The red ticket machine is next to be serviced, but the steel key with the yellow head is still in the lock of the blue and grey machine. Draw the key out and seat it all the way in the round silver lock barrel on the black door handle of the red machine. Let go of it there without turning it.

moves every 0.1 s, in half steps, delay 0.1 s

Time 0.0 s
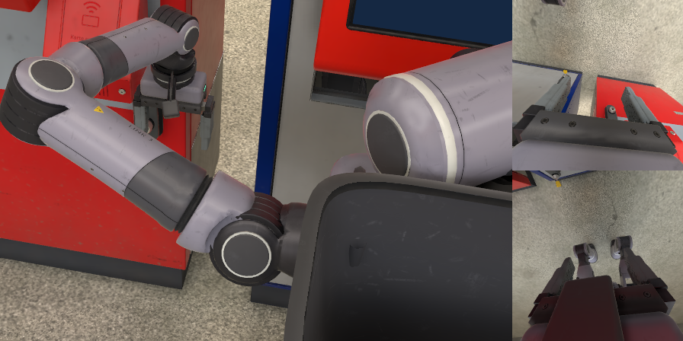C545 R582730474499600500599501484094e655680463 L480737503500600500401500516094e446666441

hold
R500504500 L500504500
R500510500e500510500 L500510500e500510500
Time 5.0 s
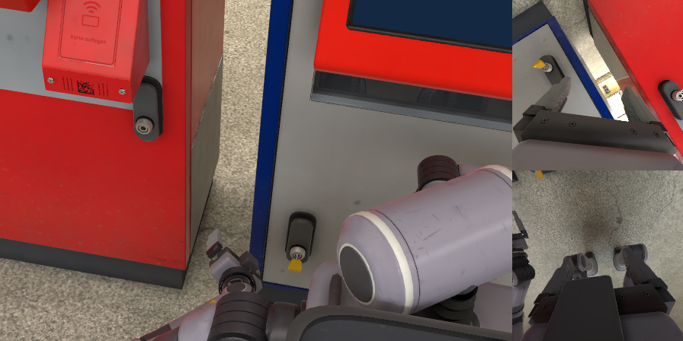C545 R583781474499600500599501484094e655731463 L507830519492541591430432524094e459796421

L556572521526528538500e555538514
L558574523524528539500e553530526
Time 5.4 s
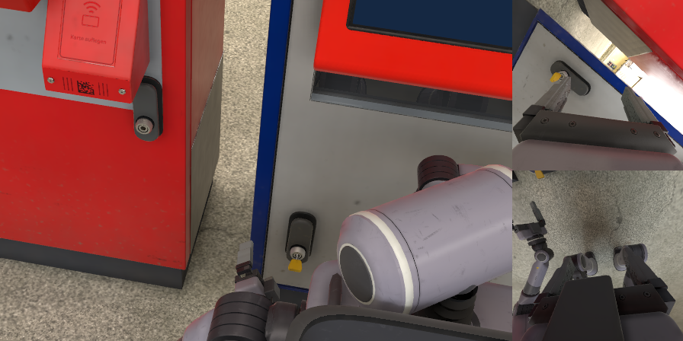C545 R583781474499600500599501484094e655731463 L521845524503520598458412520094e472805423

L560570519520532537500
L558566519518532534500
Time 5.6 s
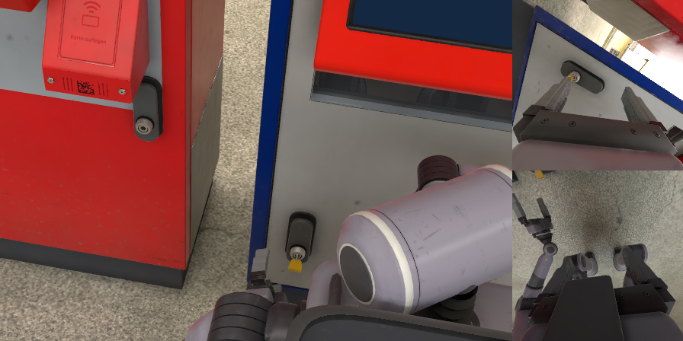C545 R583781474499600500599501484094e655731463 L527853526513513598473405516094e478808428

L549556516513528528500
L536544512510520523500
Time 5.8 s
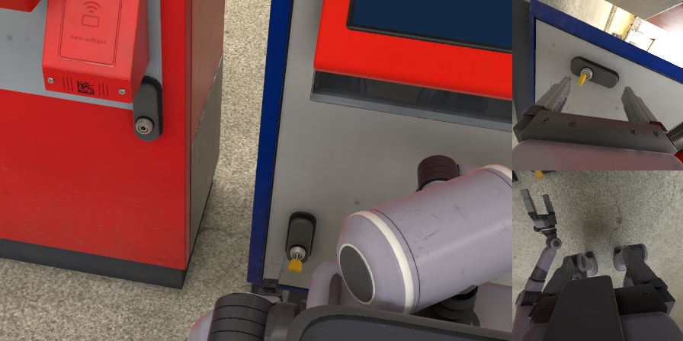C545 R583781474499600500599501484094e655731463 L534860528523508597487401512094e485809434

L523530506506514515500
L513518504504508510500
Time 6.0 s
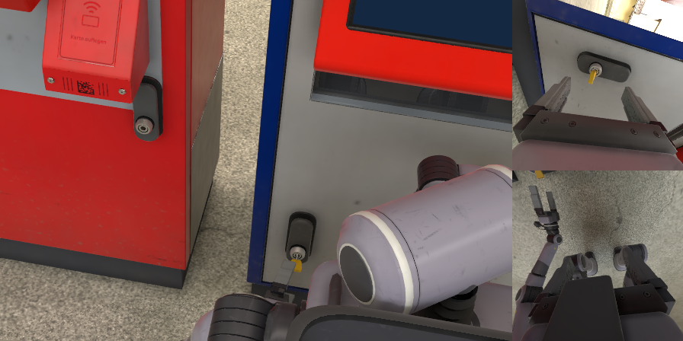C545 R583781474499600500599501484094e655731463 L538865530530507595497400508094e491809439

L504508501
hold
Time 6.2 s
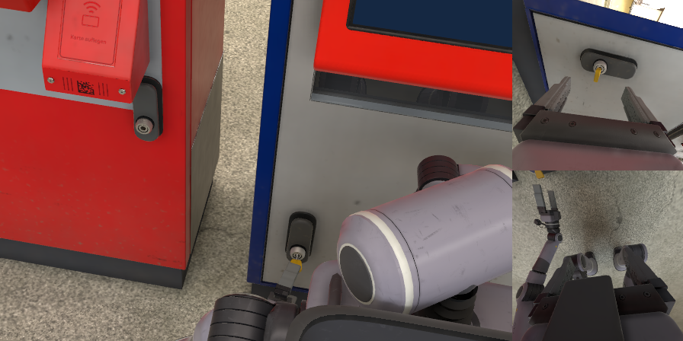C545 R583781474499600500599501484094e655731463 L540867530533506594501400506094e493809441

hold
hold
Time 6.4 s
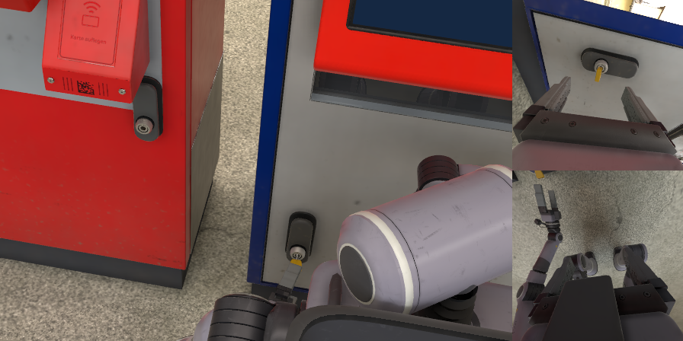C545 R583781474499600500599501484094e655731463 L540867530533506594501400506094e494809441

hold
L498500514498500500460
L499498529500500500460
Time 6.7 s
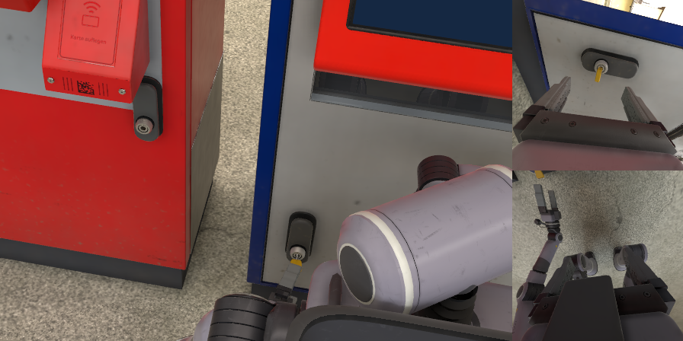C545 R583781474499600500599501484094e655731463 L540867530533507594501400507094e493809441

L501496544500500500460
L504500552
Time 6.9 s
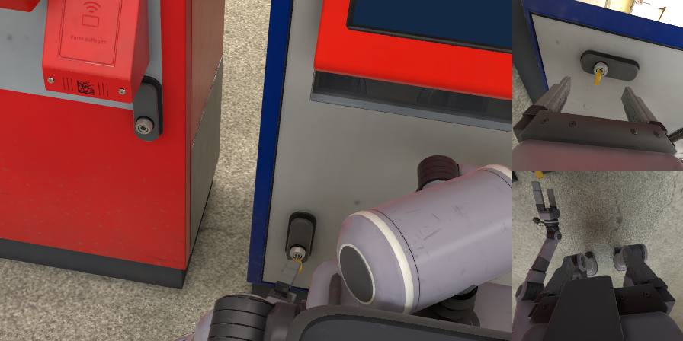C545 R583781474499600500599501484094e655731463 L540867534533507594501400507094e495808443

L506502548
L507502531500500500460
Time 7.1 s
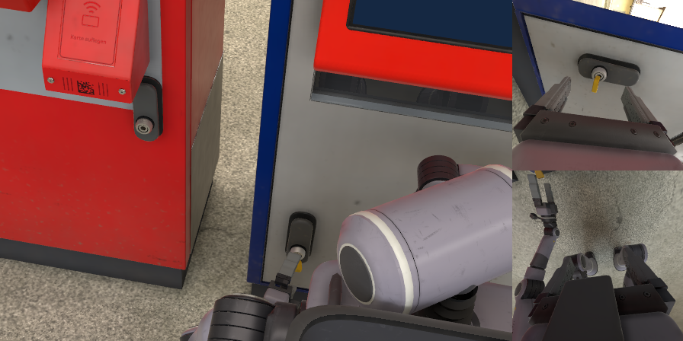C545 R583781474499600500599501484094e655731463 L540867539534507594501400507080e500807448

L505500515500500500478
hold
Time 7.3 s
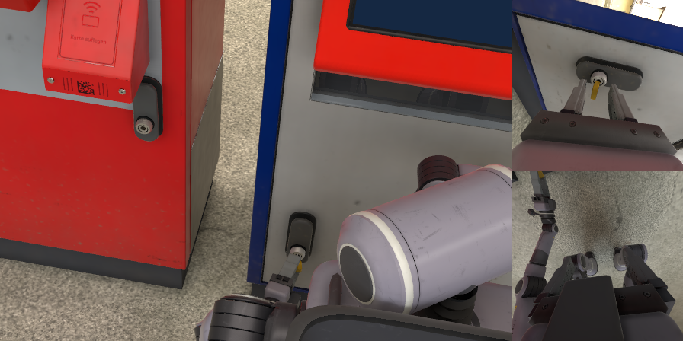C545 R583781474499600500599501484094e655731463 L541867543534506594501400507040e505806451

hold
hold
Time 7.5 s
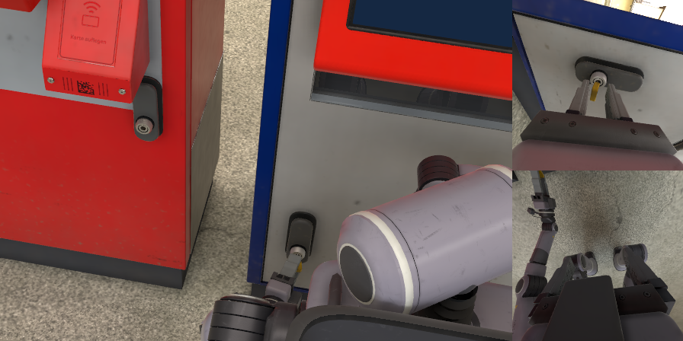C545 R583781474499600500599501484094e655731463 L541867543534507594501400507032e506806451

L500500500500500500468
L500500500
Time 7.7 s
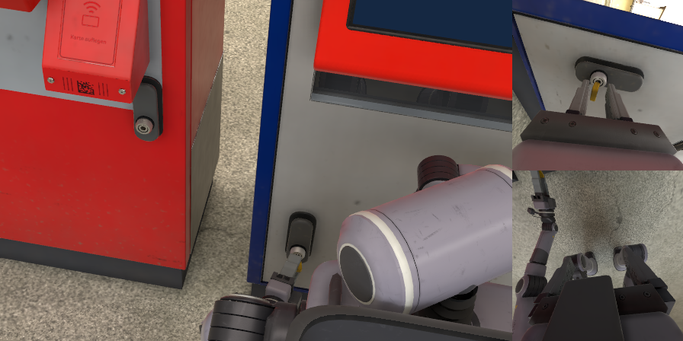C545 R583781474499600500599501484094e655731463 L541867543534507594501400507032e506806451

hold
hold
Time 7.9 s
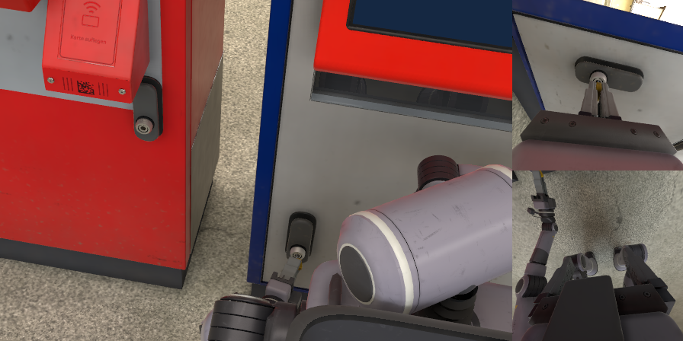C545 R583781474499600500599501484094e655731463 L541867543534506594501400506009e506806451

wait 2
L498502486
L493500471
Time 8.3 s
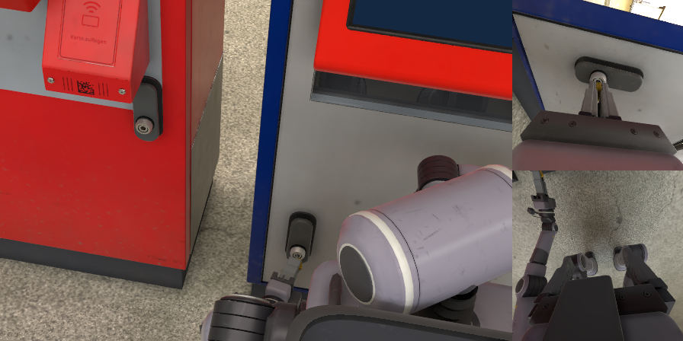C545 R583781474499600500599501484094e655731463 L541867543534506594501400506009e506806451

L487496459
L479488457
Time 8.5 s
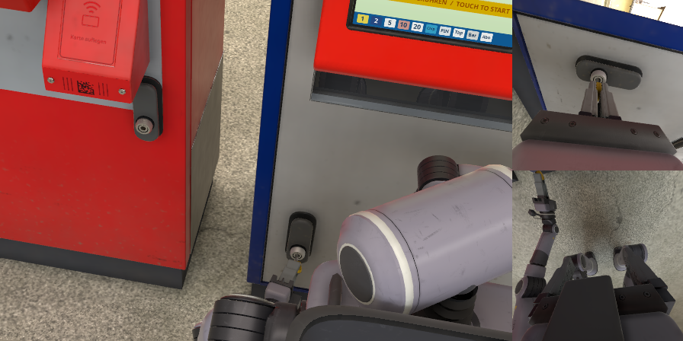C545 R583781474499600500599501484094e655731463 L541867540534506594501400506009e501807449

L461466474
L444448495502500500500
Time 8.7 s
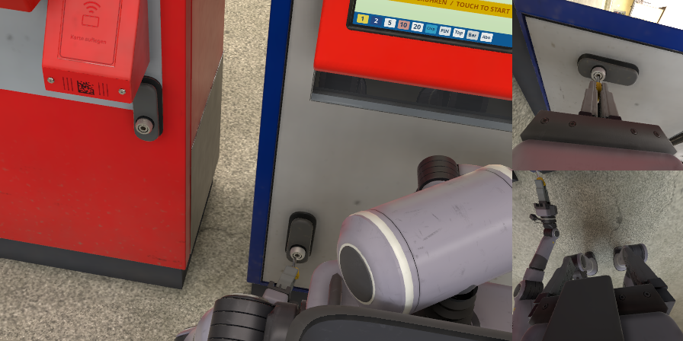C545 R583781474499600500599501484094e655731463 L538866536534507594501400507009e494808444

L432434505
L424426506504500499500
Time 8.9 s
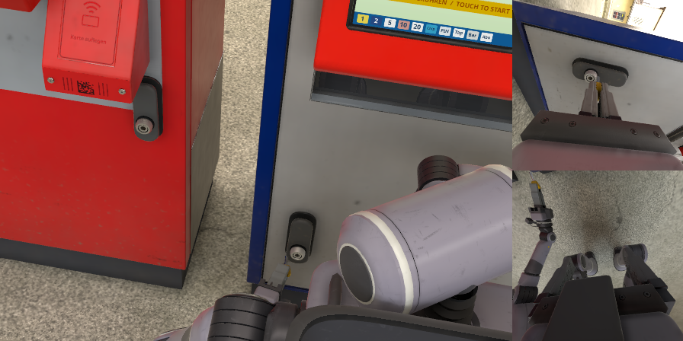C545 R583781474499600500599501484094e655731463 L533860535533507594501400507009e484806442

L420422509
L420424509
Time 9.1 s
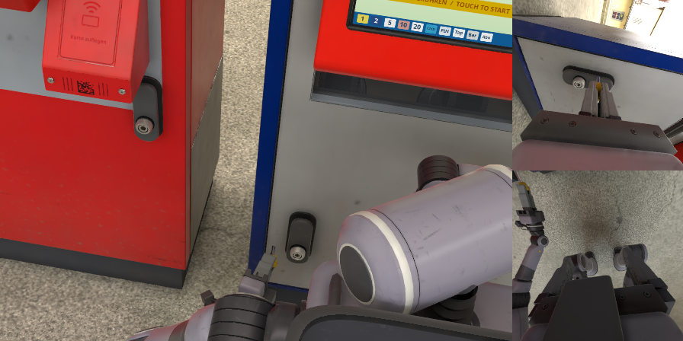C545 R583781474499600500599501484094e655731463 L524852535533506594501400506009e474801440

L420424509
L420424509504500497500
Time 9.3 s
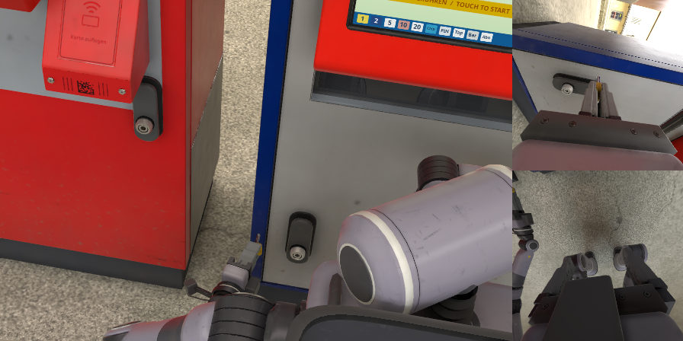C545 R583781474499600500599501484094e655731463 L515844536533506594501400506009e465796438

L418426509
L418426509502500500500
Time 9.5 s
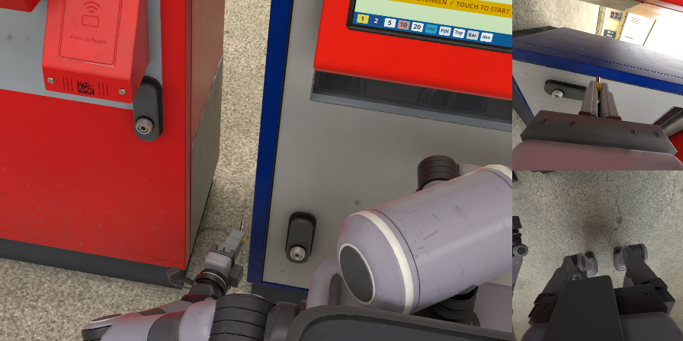C545 R583781474499600500599501484094e655731463 L507835537534505594501400505009e458789437

L420426509
L420426509502500500500
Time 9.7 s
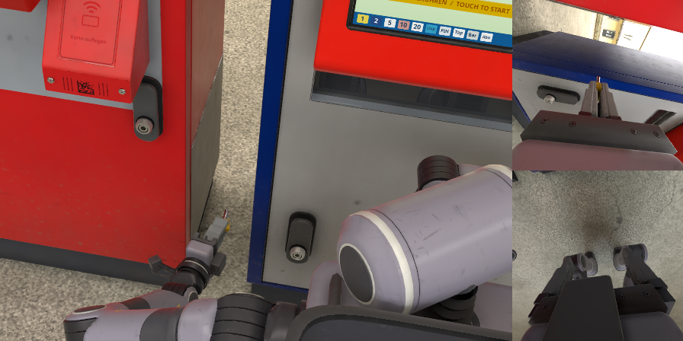C545 R583781474499600500599501484094e655731463 L498827538534504594500400504009e452782436

L418426509
L418424509502500500500
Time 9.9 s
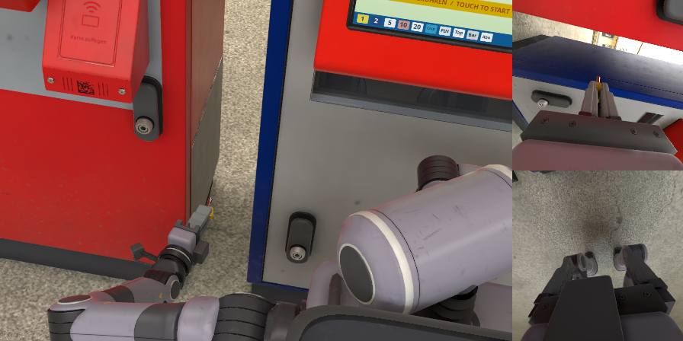C545 R583781474499600500599501484094e655731463 L489818539534503594500400503009e447774435

L420426509502500500500
L418426509
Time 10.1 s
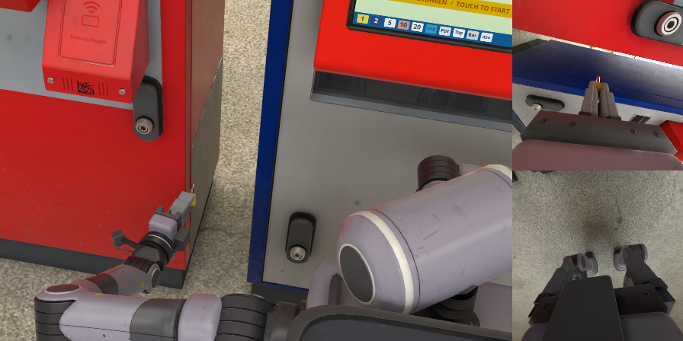C545 R583781474499600500599501484094e655731463 L480810540534503594500400503009e443766434

L416426509502498500500
L421428511
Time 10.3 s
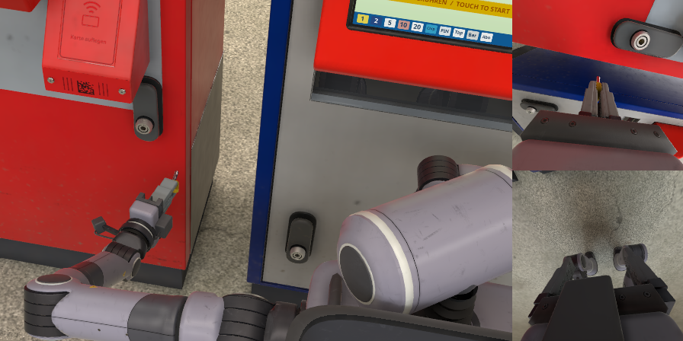C545 R583781474499600500599501484094e655731463 L471801541534502594500400502009e440758432

L431436513502500500500
L446450515502500500500
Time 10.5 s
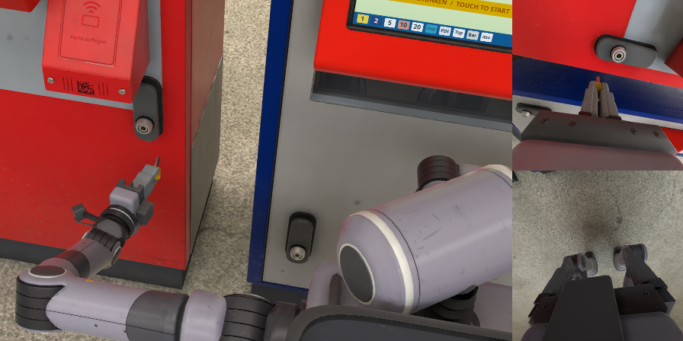C545 R583781474499600500599501484094e655731463 L462793542534501594500400501009e439752431

L469470521
L490486524
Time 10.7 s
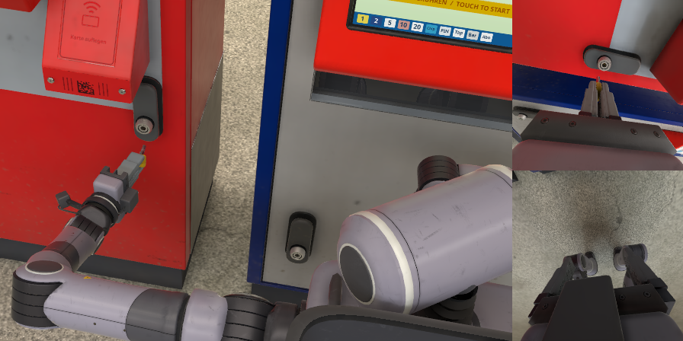C545 R583781474499600500599501484094e655731463 L456787543534501594500400501009e438749431

L499498516
hold
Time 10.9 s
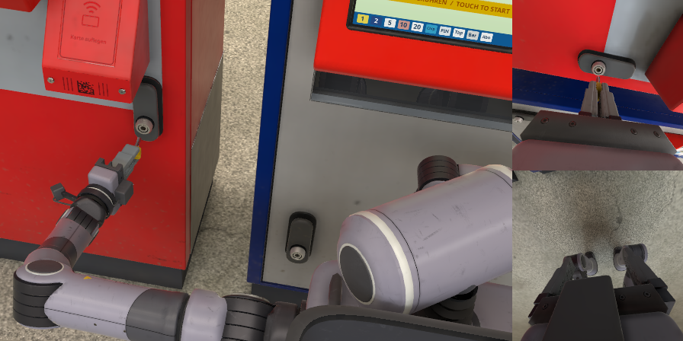C545 R583781474499600500599501484094e655731463 L455785546534500594500400500009e439750431

hold
hold
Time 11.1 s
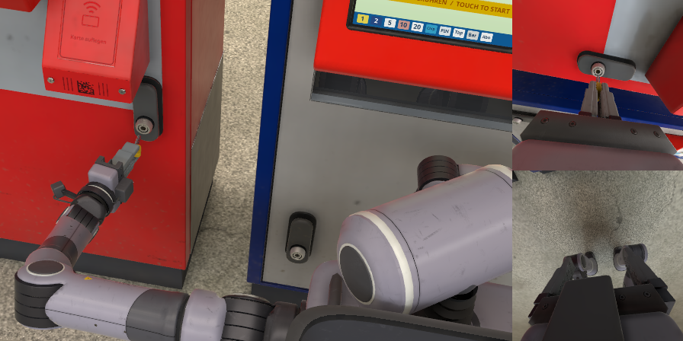C545 R583781474499600500599501484094e655731463 L455785547534500594500400500009e439751432

hold
L504500512
L506500523
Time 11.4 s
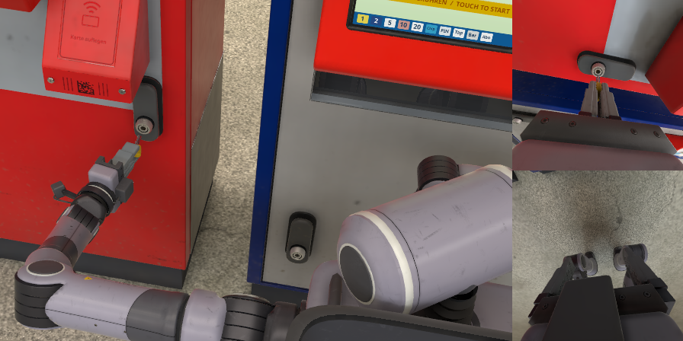C545 R583781474499600500599501484094e655731463 L455786547534500594500400501009e439751432

L506500523
L505500515
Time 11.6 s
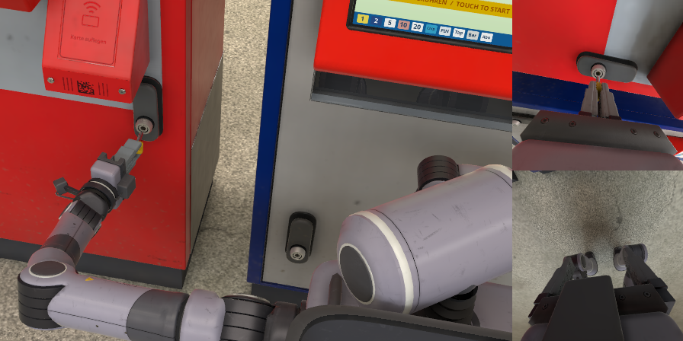C545 R583781474499600500599501484094e655731463 L456786550534500594500400500009e440753433

L501500508
hold
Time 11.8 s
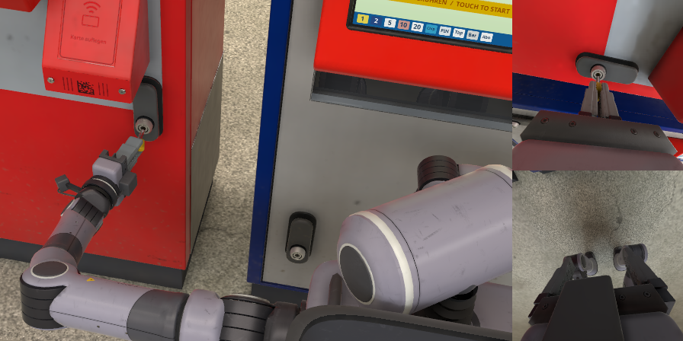C545 R583781474499600500599501484094e655731463 L456786551534500594500400501009e440755434

hold
hold
L500500500
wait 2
L498500502
L499502504
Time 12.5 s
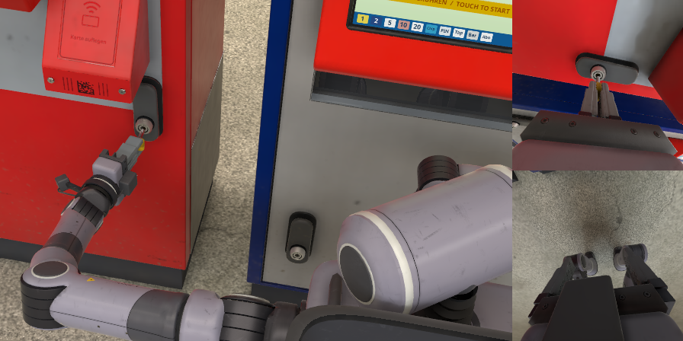C545 R583781474499600500599501484094e655731463 L456786551534500594500400501009e440755435

L501502508
L502500510
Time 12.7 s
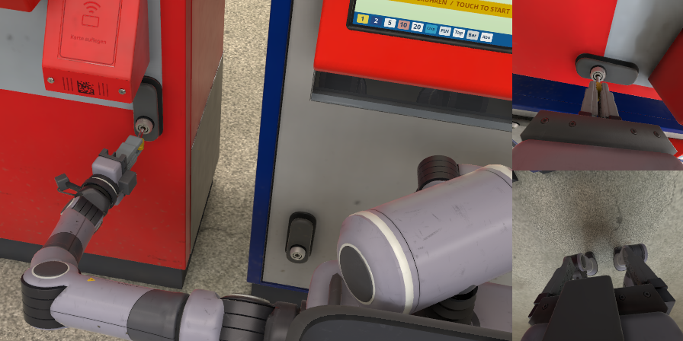C545 R583781474499600500599501484094e655731463 L456786552534500594500400501009e440755435

L502500512
L502500510
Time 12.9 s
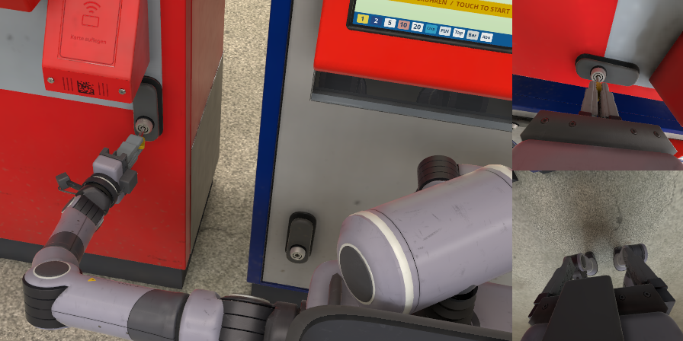C545 R583781474499600500599501484094e655731463 L456786553534500594500400500009e441756436

L501500506
hold
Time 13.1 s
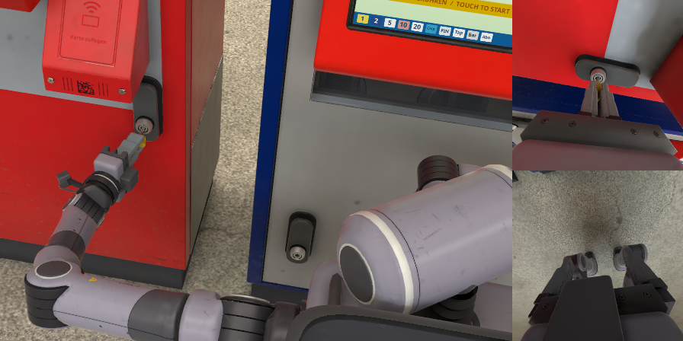C545 R583781474499600500599501484094e655731463 L456786554534500594500400501009e441757436

hold
hold
L501500508
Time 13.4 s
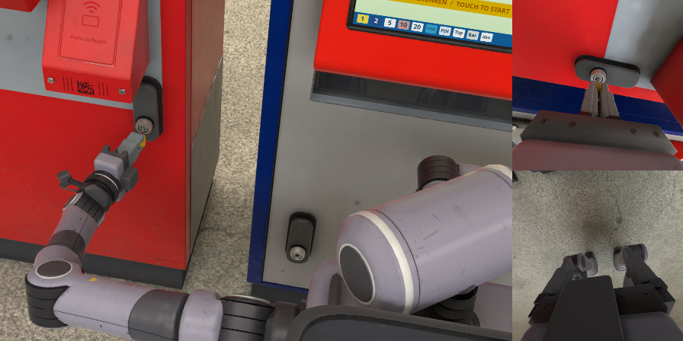C545 R583781474499600500599501484094e655731463 L456786554534500594500400501009e441757437

L503500516
L503500518
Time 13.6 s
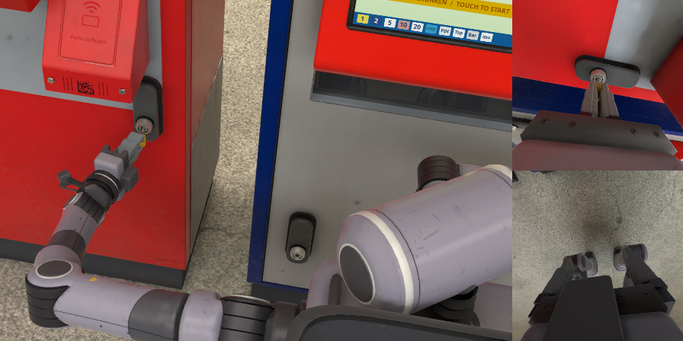C545 R583781474499600500599501484094e655731463 L456786555534500594500400501009e442758437

L503498516
L502500510
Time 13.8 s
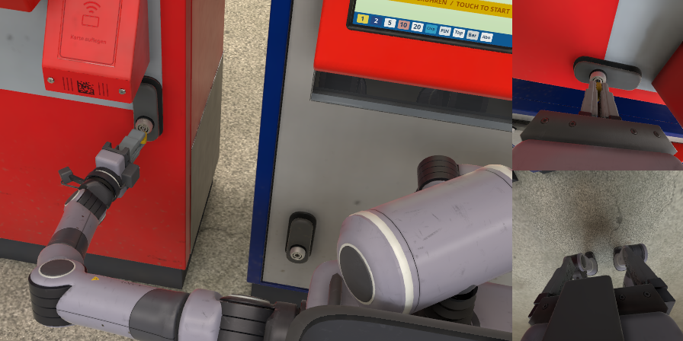C545 R583781474499600500599501484094e655731463 L457786557534500594500400501009e442759439

hold
hold
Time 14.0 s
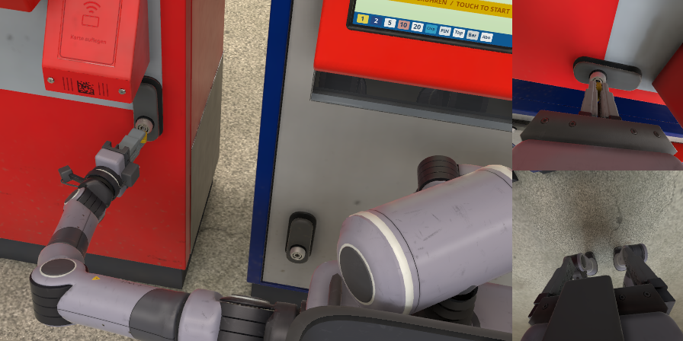C545 R583781474499600500599501484094e655731463 L457786557534500594500400501009e443759439

L504500510500498500519
hold
hold
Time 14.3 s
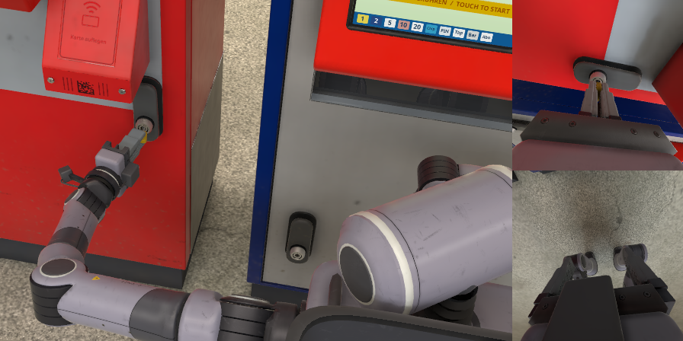C545 R583781474499600500599501484094e655731463 L457786557534500594500400500009e443759439

hold
hold
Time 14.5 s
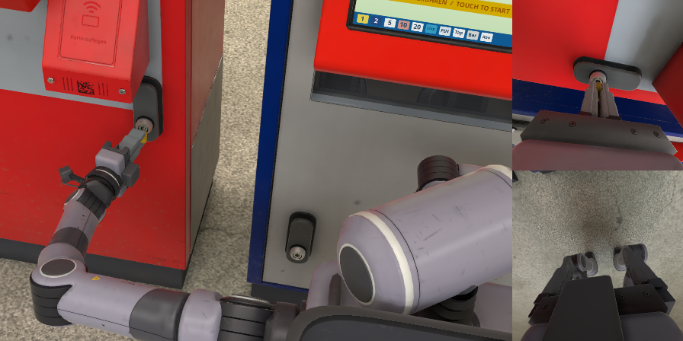C545 R583781474499600500599501484094e655731463 L457786557534500594500400500009e443759439

hold
hold
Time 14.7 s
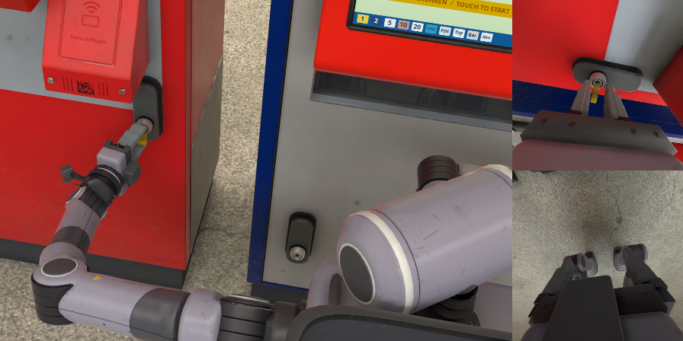C545 R583781474499600500599501484094e655731463 L457786558534500594500400500028e443760440

L498500498
hold
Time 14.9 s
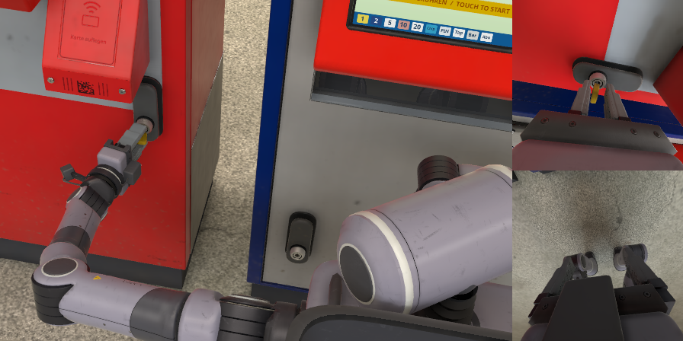C545 R583781474499600500599501484094e655731463 L457786558534500594500400500028e443760440

hold
hold
L496500488500500500540
